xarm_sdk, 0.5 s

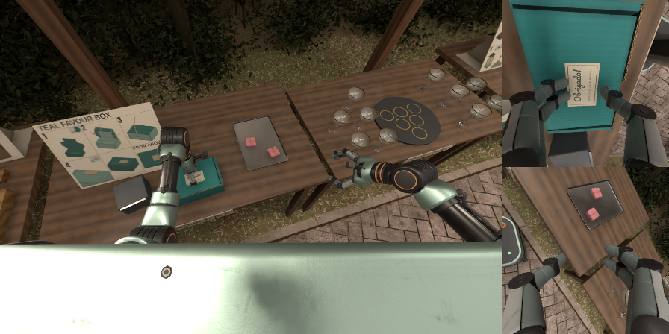R 432 -291 226, 50 42 -76, 87 -23 45, 57, tips 0 -38 145, 12 37 147, -12 36 147. L 464 233 94, -9 0 -100, -95 -31 8, 43, tips 0 29 146, 12 -32 146, -12 -30 147. Base. Camera 116 -1 825, 47 0 -88, -1 -100 0
right.set_servo_cartesian([431.8, -290.9, 225.9, 149.5, -28.5, 91.1])
right.set_gripper_position(385)
right.move_thumb(0.0, -37.6, 145.5)
right.move_index(11.5, 37.0, 146.9)
right.move_middle(-11.5, 36.1, 147.1)
left.set_servo_cartesian([463.8, 233.5, 93.6, 175.2, 1.7, -72.3])
left.set_gripper_position(292)
left.move_thumb(0.0, 29.4, 145.6)
left.move_index(11.5, -32.2, 145.9)
left.move_middle(-11.5, -29.9, 146.8)
base.move(0.0, 0.0, 0.0)

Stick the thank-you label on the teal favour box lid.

right.set_servo_cartesian([432.4, -291.5, 225.6, 149.5, -28.6, 91.1])
right.set_gripper_position(387)
right.move_thumb(0.0, -37.9, 145.5)
right.move_index(11.5, 37.3, 146.9)
right.move_middle(-11.5, 36.4, 147.2)
left.set_servo_cartesian([437.6, 217.2, 91.8, 174.6, 0.0, -72.3])
left.set_gripper_position(287)
left.move_thumb(0.0, 28.8, 145.6)
left.move_index(11.5, -34.3, 148.0)
left.move_middle(-11.5, -26.4, 146.9)
